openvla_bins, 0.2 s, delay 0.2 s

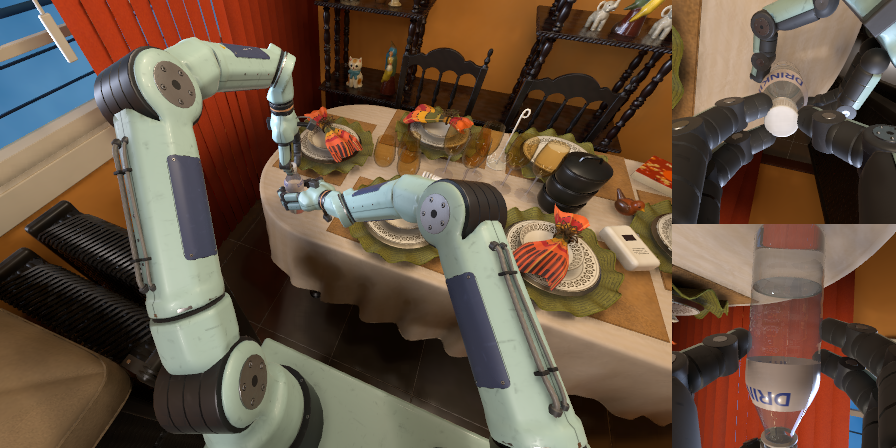R -132 -114 980, -59 -26 76, -76 50 -42, 53, tips 0 -38 176, 15 38 178, -15 37 178. L -135 -178 903, 1 63 78, -8 78 -63, 18, tips 0 22 176, 15 -19 177, -15 -18 177. Camera 784, 0 -63 -77

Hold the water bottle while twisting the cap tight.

128 128 128 128 128 128 65 128 128 128 128 128 128 128 128 128 128 128 128 128 169 177 6 128 128 128 128 128 128 128 128 128
